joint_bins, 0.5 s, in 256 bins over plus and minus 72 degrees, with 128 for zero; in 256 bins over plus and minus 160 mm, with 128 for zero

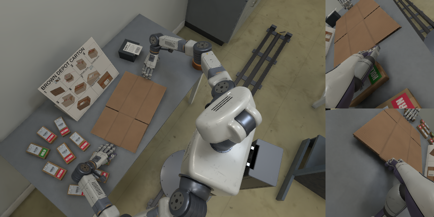R joints 51 54 -63 48 108 -78 -108, 519 -483 32, 0 -12 -99, 1 99 -12, 96, tips 15 -36 106, 21 129 108, 4 126 110, -13 128 106, -30 123 86. L joints 38 35 -51 72 85 -71 -72, 515 187 -5, -7 4 -100, 0 100 4, 27, tips 55 -104 74, 26 -141 100, 5 -152 103, -17 -144 98, -40 -123 85. Torso joints 755. Base. Camera 174 244 1227, 13 -37 -92, -92 -40 3

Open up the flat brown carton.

131 134 130 144 127 126 140 255 128 128 128 127 129 128 128 130 126 128 129 127 128 128 128 128 128 128 128 128 128 128 72 128 128 128 129 128 129 128 129 129 128 128 128 128 128 128 128 128 128 128
